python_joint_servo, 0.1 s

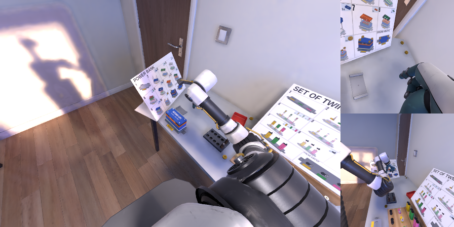R joints 11 45 116 20 -95 52, 450 -455 164, 1 0 -100, 77 -64 1, 71, tips 15 -12 123, 15 105 124, 6 43 74, -10 40 66, -22 39 60. Torso joints 348. Base. Head -32 47. Camera 74 -48 646, 55 -36 -75, -53 -85 2
arm.servo_j([0.186, 0.794, 2.031, 0.342, -1.654, 0.903])
arm.gripper.move(0.071)
arm.move_thumb(0.015, -0.012, 0.123)
arm.move_index(0.015, 0.105, 0.124)
arm.move_middle(0.006, 0.043, 0.074)
arm.move_ring(-0.010, 0.040, 0.066)
arm.move_little(-0.022, 0.039, 0.060)
torso.move(0.348)
base.move(0.000, 0.000, 0.000)
head.move(-0.560, 0.820)

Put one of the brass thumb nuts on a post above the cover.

arm.servo_j([0.185, 0.795, 2.030, 0.344, -1.652, 0.904])
arm.move_thumb(0.015, -0.012, 0.124)
arm.move_index(0.015, 0.106, 0.124)
arm.move_little(-0.021, 0.039, 0.059)
base.move(0.024, 0.009, -0.112)
head.move(-0.559, 0.821)
